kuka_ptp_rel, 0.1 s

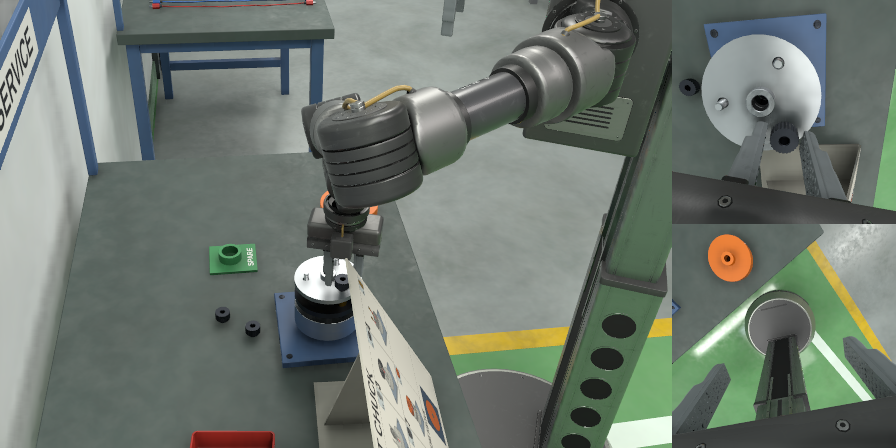R joints 115 14 -72 143 -83 33 -134, 299 -101 411, 0 0 -100, 0 -100 0, 110. L joints 92 60 -118 129 -68 -15 -106, 361 371 143, 0 0 -100, -99 -13 0, 33. Torso joints 899. Base. Camera 130 1256 957, 21 -76 -61, -96 -29 3

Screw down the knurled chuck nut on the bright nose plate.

R: PTP_REL {A1 0.04, A2 0.00, A3 0.04, A4 0.05, A5 0.04, A6 0.04, A7 0.08}
L: PTP_REL {A1 -0.43, A2 0.11, A3 0.72, A4 0.07, A5 -0.50, A6 0.01, A7 12.49}
L: GRIP(33.2)
